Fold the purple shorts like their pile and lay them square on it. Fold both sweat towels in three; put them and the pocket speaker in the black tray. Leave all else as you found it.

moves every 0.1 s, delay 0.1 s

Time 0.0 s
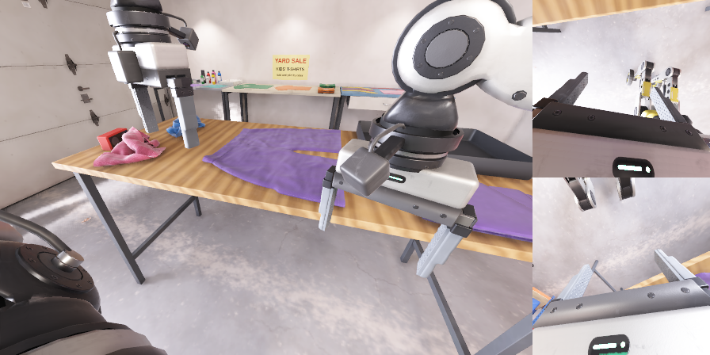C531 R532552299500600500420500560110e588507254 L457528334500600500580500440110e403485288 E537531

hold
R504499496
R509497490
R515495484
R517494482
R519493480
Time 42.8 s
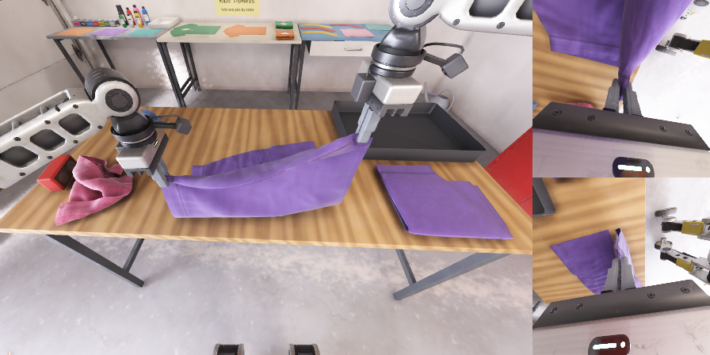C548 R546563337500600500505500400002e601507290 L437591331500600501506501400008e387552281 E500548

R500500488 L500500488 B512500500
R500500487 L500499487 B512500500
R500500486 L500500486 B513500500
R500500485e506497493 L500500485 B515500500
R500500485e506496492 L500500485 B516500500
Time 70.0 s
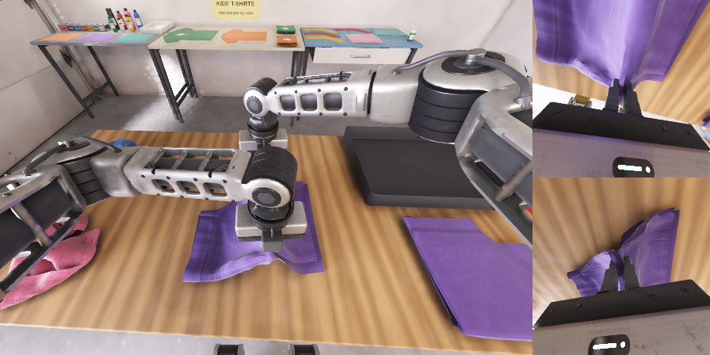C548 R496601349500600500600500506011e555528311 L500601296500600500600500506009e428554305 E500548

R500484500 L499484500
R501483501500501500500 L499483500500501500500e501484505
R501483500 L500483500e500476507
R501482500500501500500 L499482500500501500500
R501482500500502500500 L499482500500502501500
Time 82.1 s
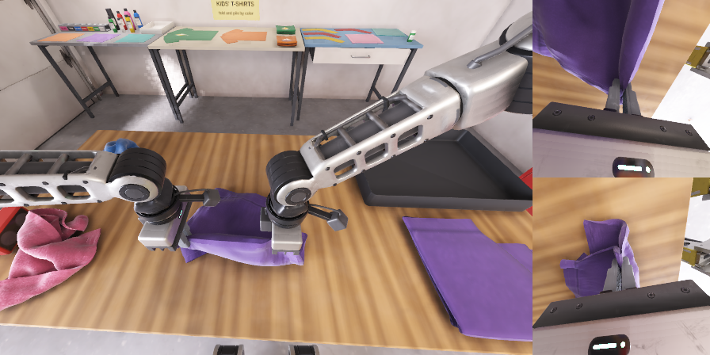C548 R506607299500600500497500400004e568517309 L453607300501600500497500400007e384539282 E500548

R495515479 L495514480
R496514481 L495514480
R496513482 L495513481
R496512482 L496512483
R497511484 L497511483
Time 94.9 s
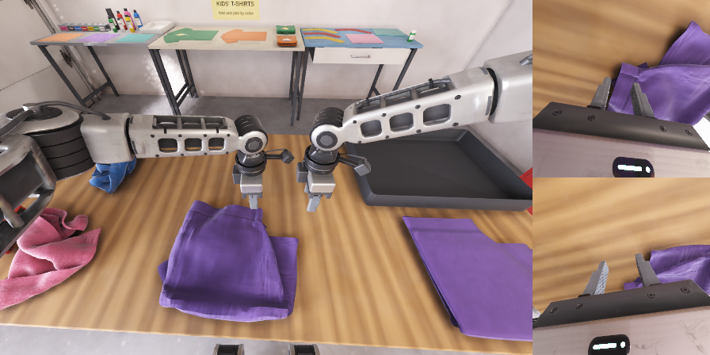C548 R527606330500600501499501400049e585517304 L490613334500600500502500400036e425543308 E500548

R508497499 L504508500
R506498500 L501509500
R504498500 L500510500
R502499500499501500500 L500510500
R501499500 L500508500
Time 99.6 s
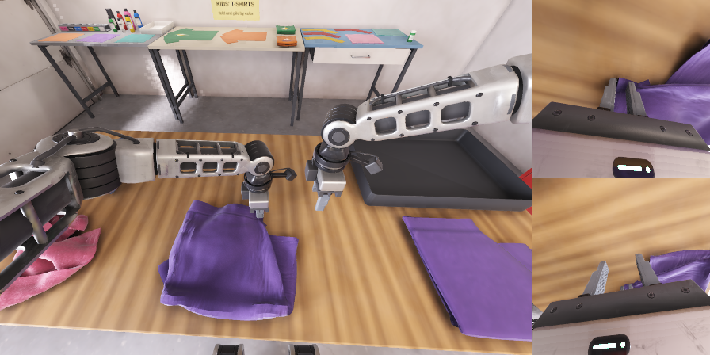C548 R531605329500600500497500400049e589517302 L493629335500600500504500400018e430552307 E500548

hold
L500503501500500500496
hold
hold
L499503500
L499503500501500500495
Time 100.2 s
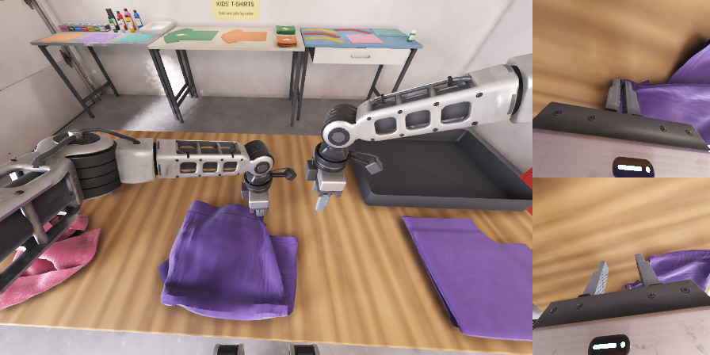C548 R531605329500600500497500400049e589517302 L493629335500600500504500400006e430552307 E500548

hold
hold
L499502500
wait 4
L499498499
L498494498
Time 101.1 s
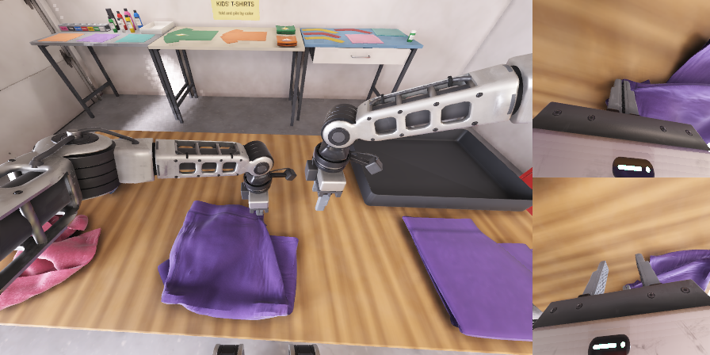C548 R531605329500600500497500400049e589517302 L493628335500600500504500400002e430552307 E500548

L497489497
R499500500 L496487497499500500500
L495486497
R498500500 L494485496
R498500500 L492483496
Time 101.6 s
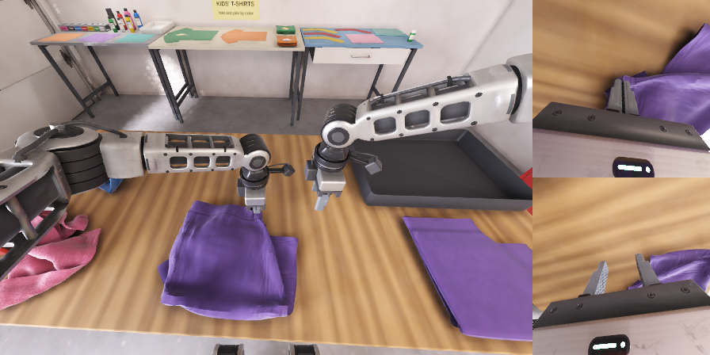C548 R531605329500600500497500400049e588517302 L491622333500600500504500400002e427549307 E500548

R497500500 L491482496
R497500500 L487481495
R497500500 L485479494
R497500500 L482478494
R496500500 L479477494
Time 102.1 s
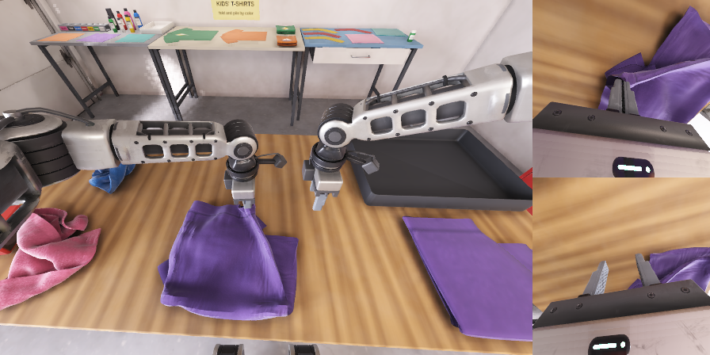C548 R529605329500600500497500400049e587517302 L484612330500600500504500400002e419544306 E500548

R495500500 L476478493e477484493
R493500500 L474479493
R492499501 L474481494
R490499501 L475483495
R489499501 L476486495
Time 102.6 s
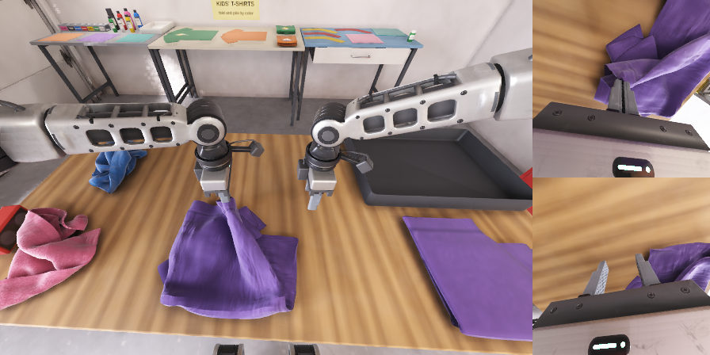C548 R526604330500600500497500400049e585517303 L471601327501600500504500400002e406536301 E500548

R488499501 L477488496
R487498501 L477490496
R486498501 L478490497
R485498502 L479491497
R486498502 L480492497
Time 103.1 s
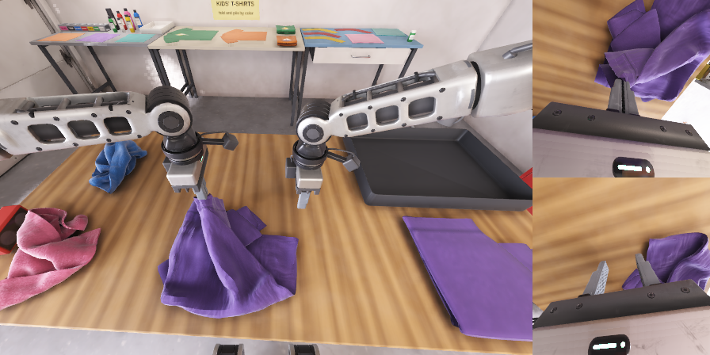C548 R519603330500600500497500400049e580517306 L459594325500600500504500400002e395533294 E500548

R486498501e488498504 L481494498
R487498501e487498504 L482495498
R487498502e489499503 L483497498500500501500
R488499502e489500503 L485498498
R489498501 L487498499
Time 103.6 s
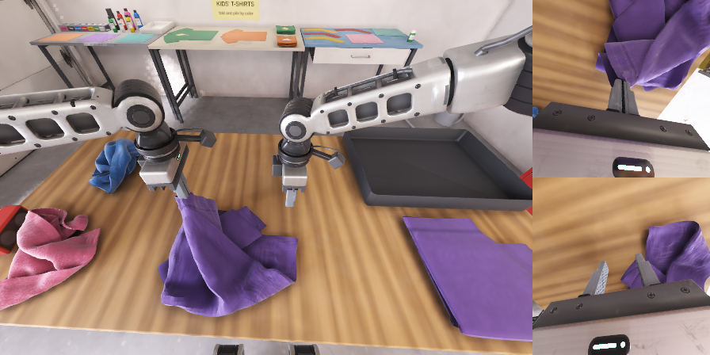C548 R512603331500600500497500400049e573517308 L450592323500600500504500400002e388532288 E500548

R490498501 L489498500
L493499500
R498500500
hold
hold
hold
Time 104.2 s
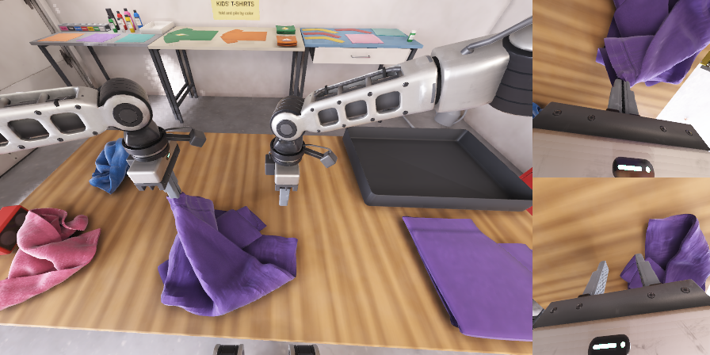C548 R509602331500600500497500400049e570517309 L446592323500600500504500400002e385531284 E500548

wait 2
R493501501500500501500 L497500500
R486502502 L494501499
R481502502500500501500 L492501499
R479502502500500502496 L491501499
R476503502500499502500 L490501499
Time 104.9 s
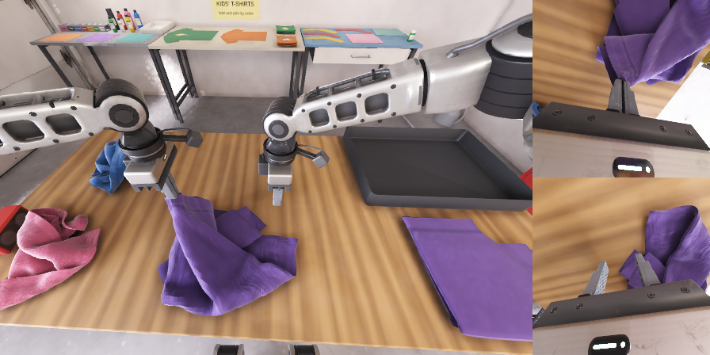C548 R504603332499600500497500400049e566519310 L444592323500600500504500400002e384531283 E500548

R474504502500499502494 L489501498
R473505502500499502500e476506503 L487501498
R472505503500499502500 L487501498
R472506503500499503500 L486501498500501500500
R473507502501499503497 L486501498
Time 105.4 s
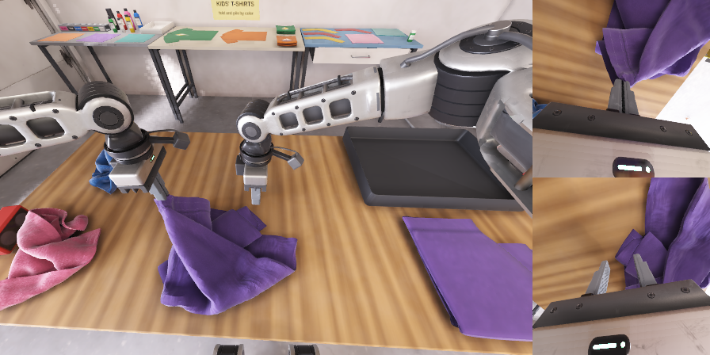C548 R490605333496600500499500400043e555522311 L438592322500600500504500400002e381532278 E500548

R474508502501499502500 L486501499
R475508502500500502500 L486501499
R476509502500500502500 L486501499
R478509502 L487501498
R480510501500500501500e478509497 L487501498
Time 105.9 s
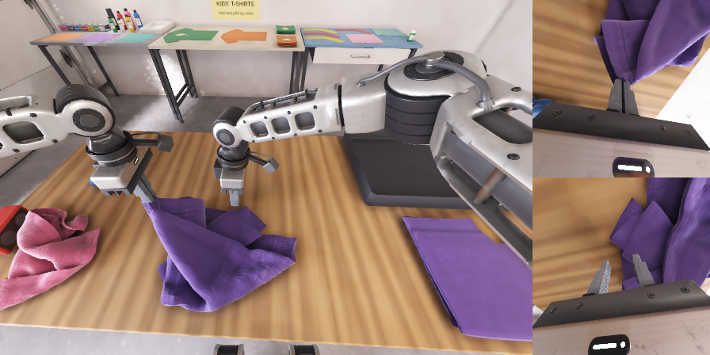C548 R476609334492600500500500400040e544529311 L430593321500600500503500400002e377532273 E500548

R482510501500500501500 L488501499e496496493
R484510501 L489500499
R486509501501500501500 L491500499
R488507501501500502500 L492501499
R491507501 L493501499
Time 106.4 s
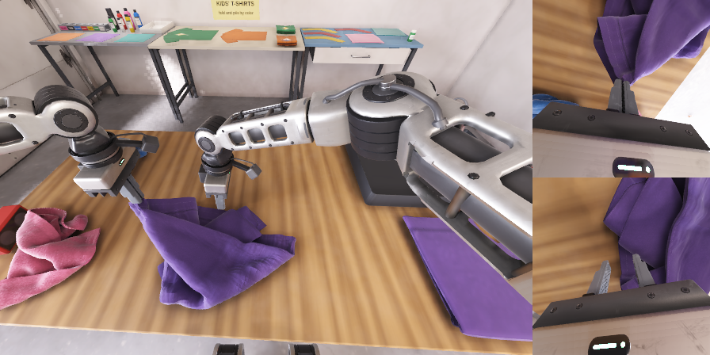C548 R467614335490600500500500400040e534534309 L424593320500600500503500400002e375530268 E500548

R495504501
L498500500
hold
L500500500
hold
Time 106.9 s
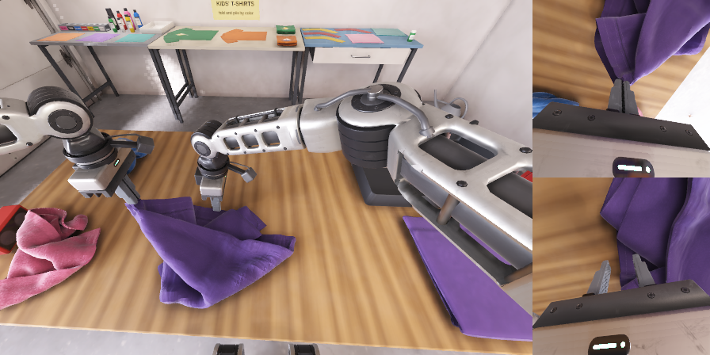C548 R464616335489599500500500400040e532536308 L422593320500600500503500400002e374530267 E500548

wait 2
R499501500
R499504500
R498506500500499500500
R498506500
R498505500500499500500
R498505500
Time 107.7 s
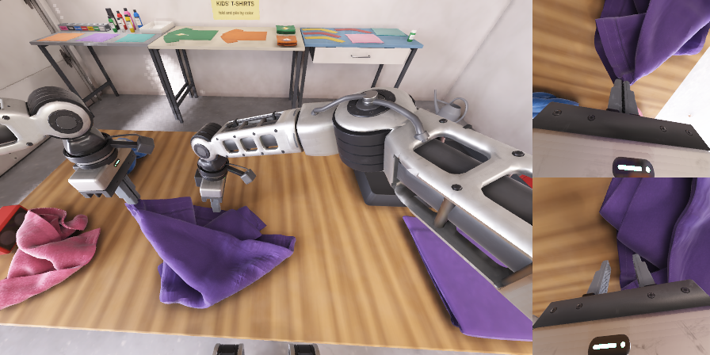C548 R463618335489599500501500400040e531537308 L422593320500600500503500400002e374530267 E500548

R498505500500499500500
R498506500
R498506500500499500500
R498505500
R498505500500499500500
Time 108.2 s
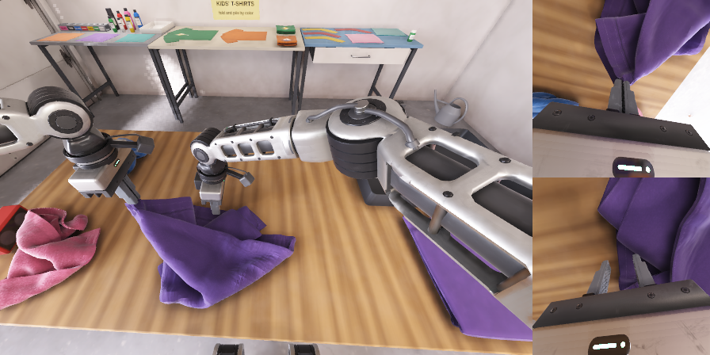C548 R462621335489599500503500400040e530540307 L422593320500600500503500400002e374530267 E500548

R498506500
R498506500500499499500
R498505500
R498505500501499500500
R498506500
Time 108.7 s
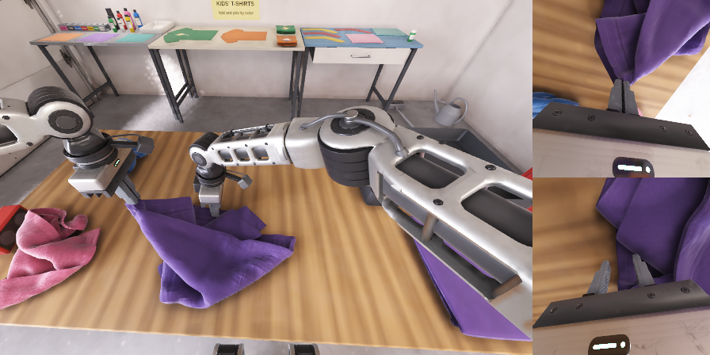C548 R461623335490599500504500400040e527542305 L422593320500600500503500400002e374530267 E500548

R498506500500499500500
R498505500
R499504500
R500505500
R500505500
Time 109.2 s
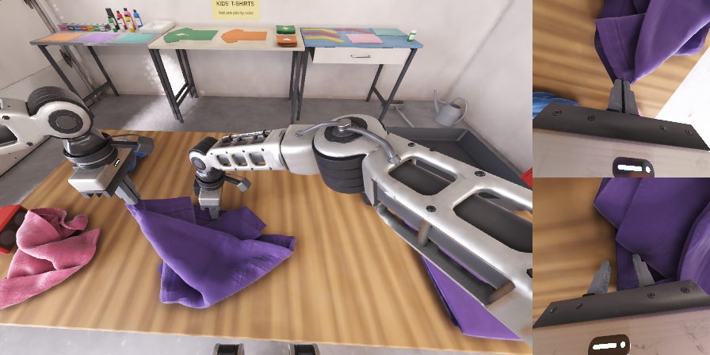C548 R461626335490599500505501400040e526544304 L422593320500600500503500400002e374530267 E500548

R500505500
R500504500
R500505500
R500500500
hold
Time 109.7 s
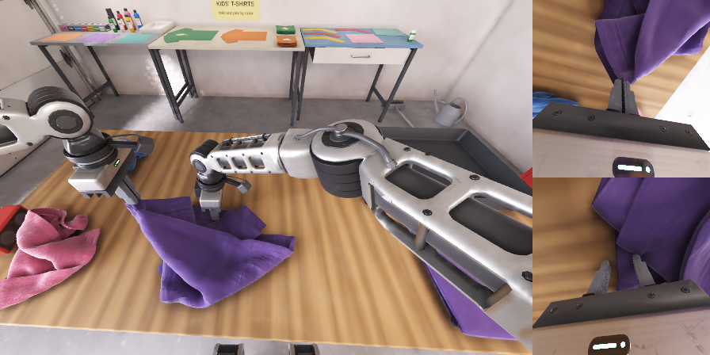C548 R460628335490599500505501400040e525546304 L422593320500600500503500400002e374530267 E500548

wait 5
R500501500
R500502500
hold
R500502500500500500493
hold
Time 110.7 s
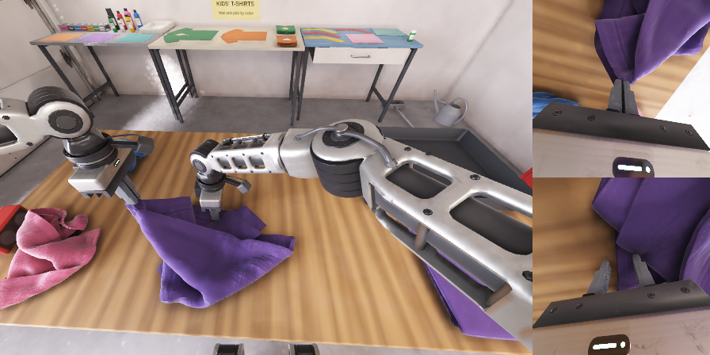C548 R461628335490599500505500400040e525546304 L422593320500600500503500400002e374530267 E500548

hold
hold
R500502501501500500494
hold
R499501500500500500493
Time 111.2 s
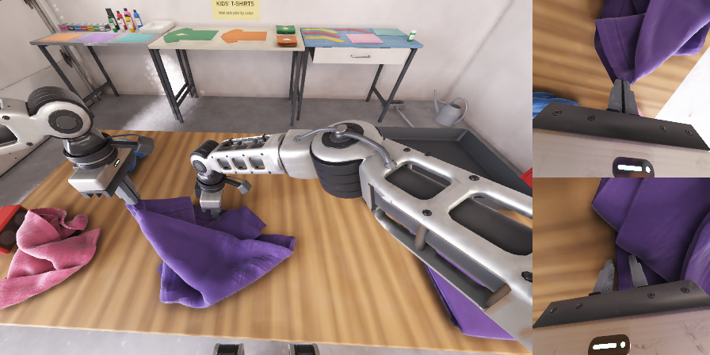C548 R461628335490599500505501400027e525546304 L422593320500600500503500400002e374530267 E500548

hold
R500501500500500500493
hold
hold
R500502501
R500502500500500500495
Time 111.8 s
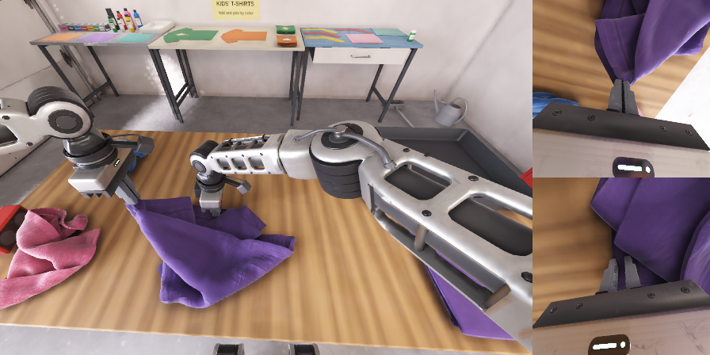C548 R460628335490599500505501400013e525546304 L422593320500600500503500400002e374530267 E500548

hold
hold
hold
R500502500500500500495
hold
hold
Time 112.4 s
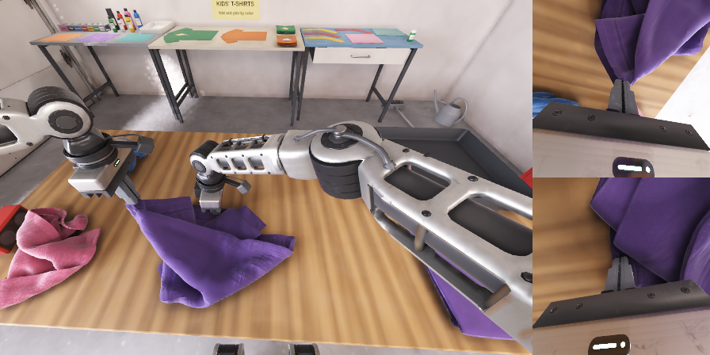C548 R460628335490599500505501400002e525546304 L422593320500600500503500400002e374530267 E500548

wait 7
R500499502501500501500 L501500502
R501496504502500502500 L501501504
R502493506502500503500 L502501505
R502490506502500503500 L502501506
R502489507503500504500 L502501507
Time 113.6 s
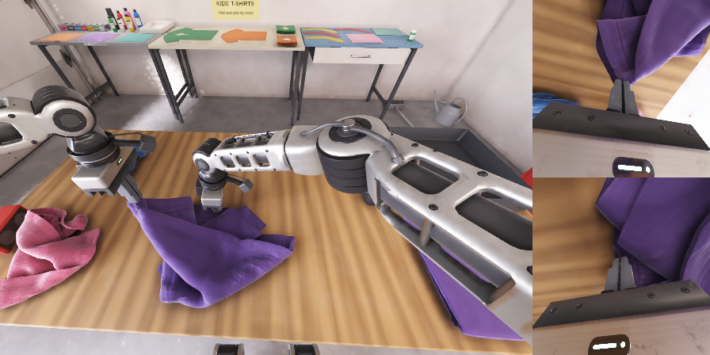C548 R461626336487599502505503400002e527545305 L423593322500600500503500400002e375530268 E500548

R502490507503500504500 L502502507
R503491508503500504500 L503502507
R503492508503500504500 L503501508
R504495509503500504500 L503501509
R504497510504500504500 L503502509
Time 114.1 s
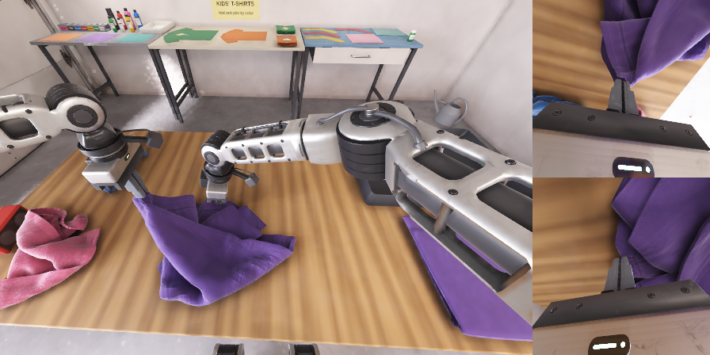C548 R462621340479598508505509401002e534541308 L424594326500600500503500400002e377531272 E500548

R505499511505501504500 L504502509
R506500511505502504500 L503502509
R506500512505502504500 L503502509
R507500512505501503500 L503502509
R508500512505501503500e507496503 L504501509
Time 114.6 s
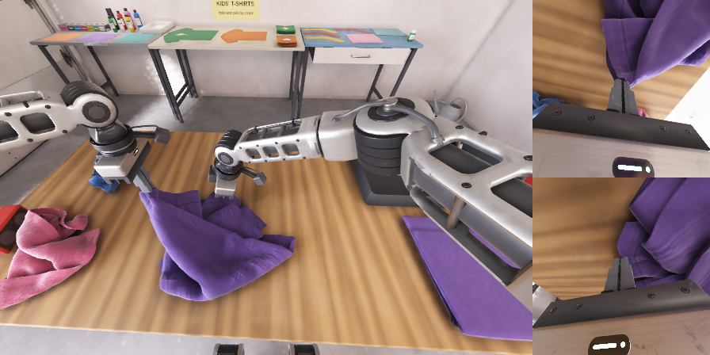C548 R465621346473595517501518402002e540540309 L426595331500600500503500400002e379531276 E500548

R508501512505502503500 L504501509
R508501511504502503500 L503502509
R508501511504501503500 L502502508
R508501511504501503500 L503502508
R507501510504501502500 L503501507
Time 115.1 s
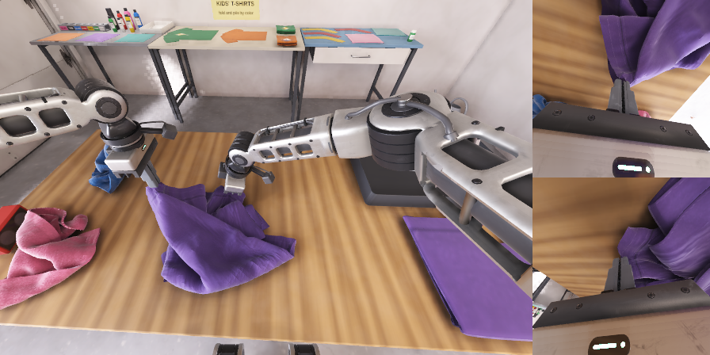C548 R469621352468591525498525403002e545539310 L427596335500600500503500400002e382532280 E500548

R507502509504501502500 L503501506
R507502509503501502500 L502501506
R506502508503501502500 L502501506
R505501507 L501501505
R503501503501501501500
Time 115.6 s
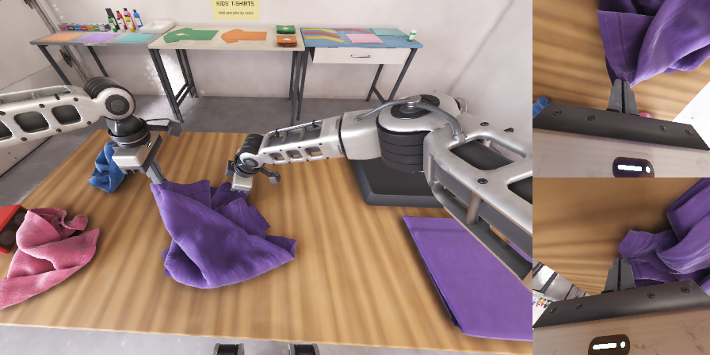C548 R473622357465589531495531405002e548540310 L429597338500600500503500400002e384532283 E500548

R501500501
hold
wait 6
R503502501500500499500
R506505501499500498500
R509506501498500497500 L501500500
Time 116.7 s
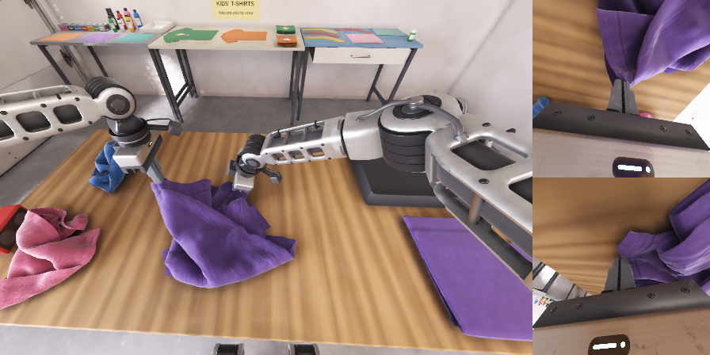C548 R474622357465588531495531405002e549540310 L429597339500600500503500400002e384533283 E500548

R509506501497500497500
R508505501497500496500
R507504501497500496512
R504502501498500497500
R501501500498500498522
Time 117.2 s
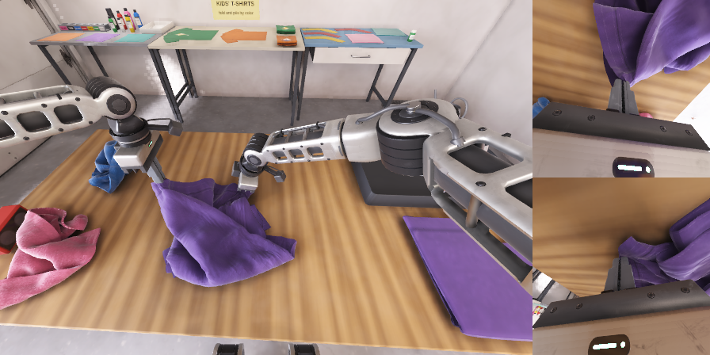C548 R478625358471592527497527404013e549542310 L429597339500600500503500400002e384533283 E500548

R500499499
R500497499500500500510
R501494500500500499500
R501492499499499498500
R502485498498498497500e499487502
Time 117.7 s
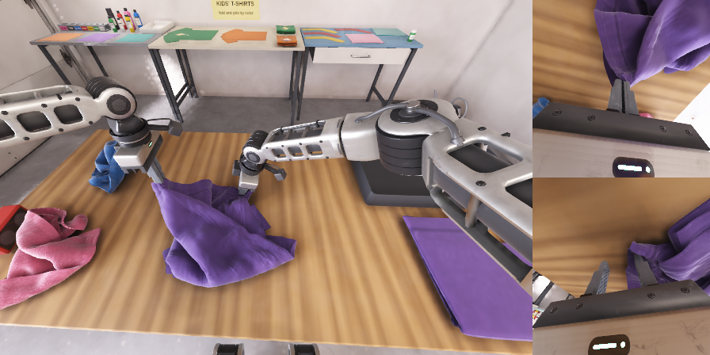C548 R478624358473593525497525403045e549541310 L429597339500600500503500400002e384533283 E500548

R504481496497498496500
R506481496497498495500
R507485495496498496500
R509489496496498496500
R511493495495498496500
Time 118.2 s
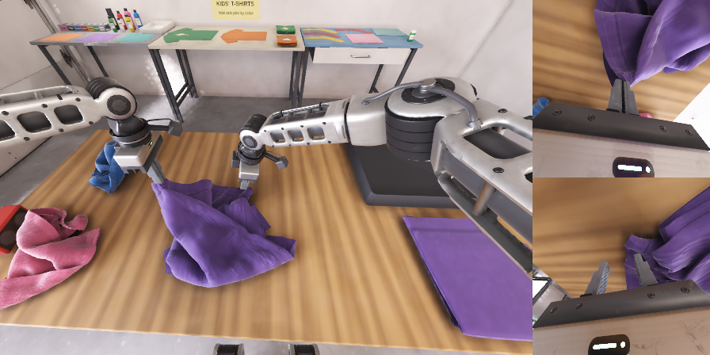C548 R481616356478596519502520402045e549535311 L429597339500600500503500400002e384533283 E500548

R511495494495497496500
R512497495496497497500
R511498495497498497500
R510499496497499497500
R506500497
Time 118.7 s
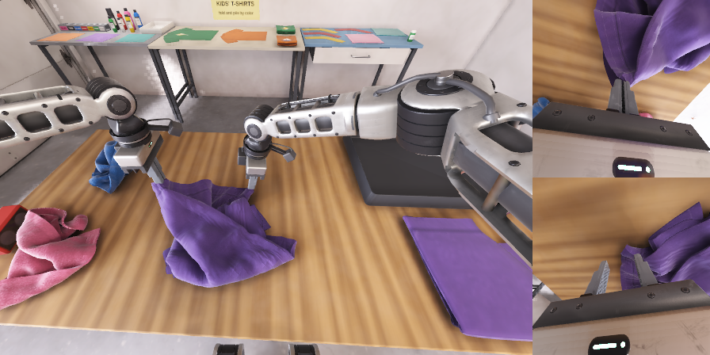C548 R487613353484598511508513401045e552533311 L429597339500600500503500400002e384533283 E500548

hold
hold
hold
R504499500499500502500 L503497504500499500500
R510499499499500503503 L507495508
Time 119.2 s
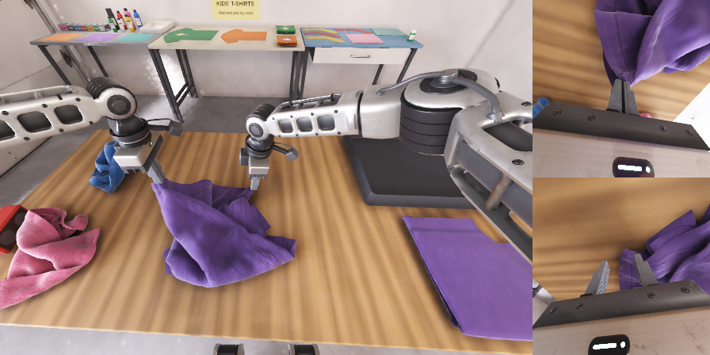C548 R488613352485598510508511401045e553533311 L429597339500600500503500400002e384533283 E500548

R515499499499500505500 L511494510
R516499499499500505500e523497498 L512495510
R518498499498500506500 L513495511
R520498499498500507503 L514496512
R522498499497500507500 L517497512500499500500
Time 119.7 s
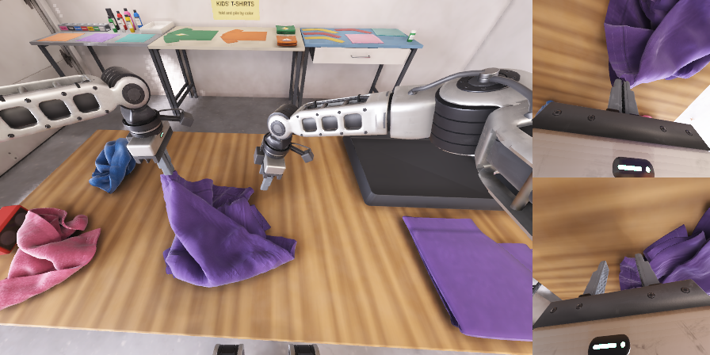C548 R497612352476597507507509401051e564533311 L435594344500600500504500400002e389532288 E500548

R522498499497500507500 L519497511
R522498499498500507500 L520498510e515497513
R521498498498500507503 L521499510e516497513
R519498499498501506500 L523500509500499500500e517498513
R517498499498501505500e519502492 L524502508
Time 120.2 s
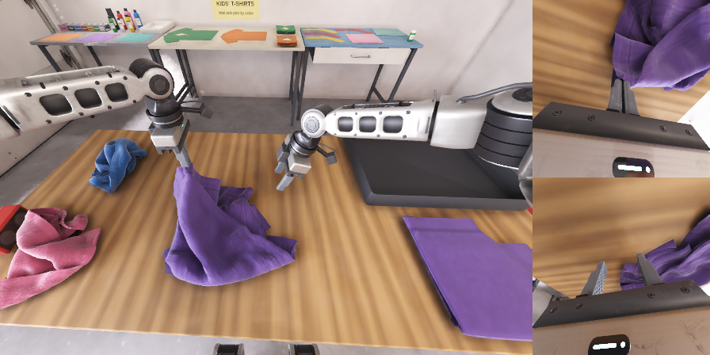C548 R508611351464593503506506400054e579535307 L445593350500600500505500400002e397531296 E500548

R515498499498500505500e514501494 L526506506
R512498499499500504500 L529510504
R508500500 L531514502
L531516502
L529517502
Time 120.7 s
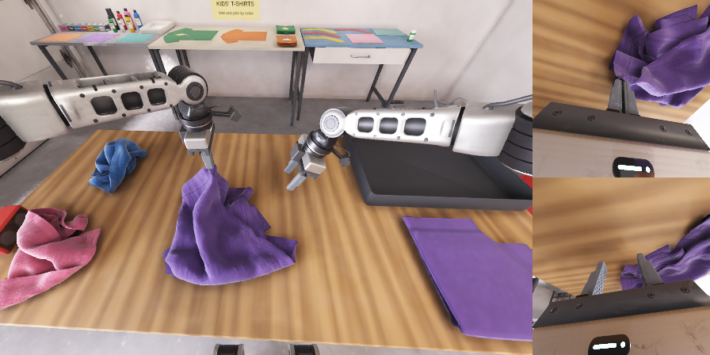C548 R514611351458591502505504400054e586536303 L460598353500600499506499400002e408533303 E500548

L528517501
L525516500
L523516500
L521516500
L519517500
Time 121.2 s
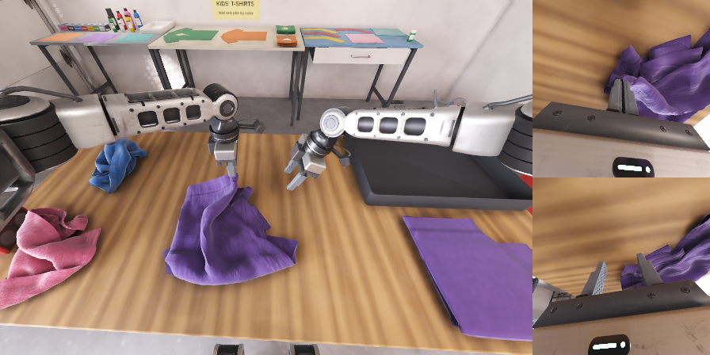C548 R514611351458591502505504400054e587536303 L474607353500600499506500400002e419538307 E500548

L517517500
L515516499
L514515499
L512515499
L510514499
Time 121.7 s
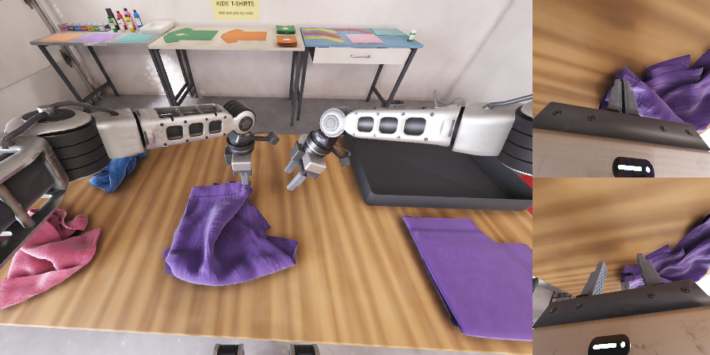C548 R514611351458591502505504400054e587536303 L483615353500600499506499400002e428543308 E500548

L509511499
L505507499
hold
hold
hold
hold
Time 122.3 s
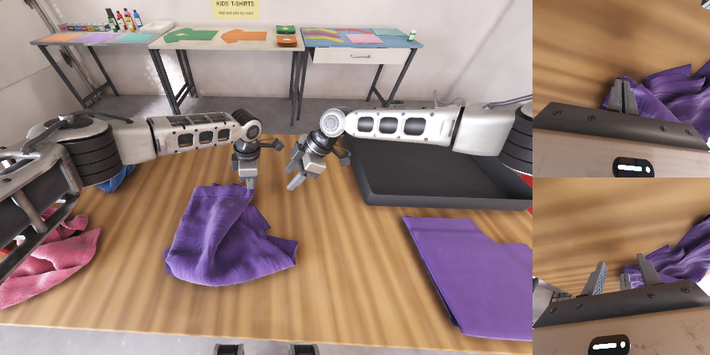C548 R514611351458591502505504400054e587536303 L485620352500600500506500400002e432546308 E500548

L505499501
L509498502
L511498502
L510499502501501499500
L507500501
L503501501
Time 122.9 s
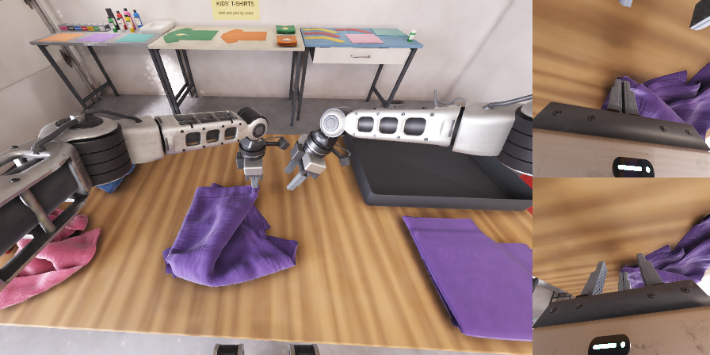C548 R514611351458591502505504400054e586536303 L489619353500600500506500400002e435546309 E500548

L498505501
L494510500
L491510500
L490508500e494500500
L489505500
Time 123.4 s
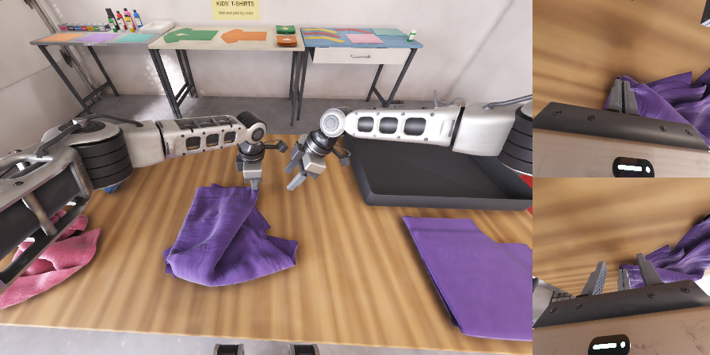C548 R514611351458591502505504400054e587536303 L488622353501600500505500400002e435548308 E500548

L489504501
L490503500
L491502500
hold
L498500500
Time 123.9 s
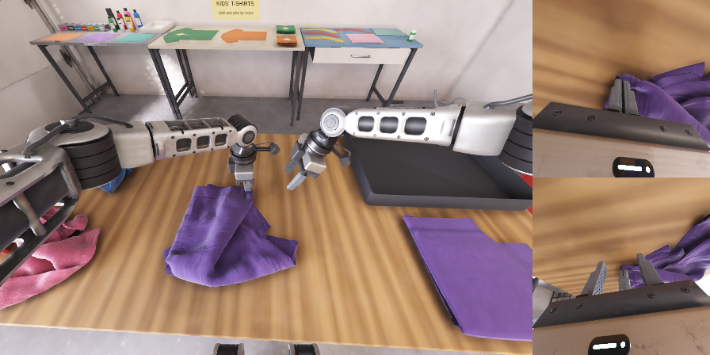C548 R514610351458591502505504400054e587536303 L483624354501600501505501400002e430548308 E500548

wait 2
L500500500500500500510
L500500500500500501517
hold
L500500500499500500531
L500499500
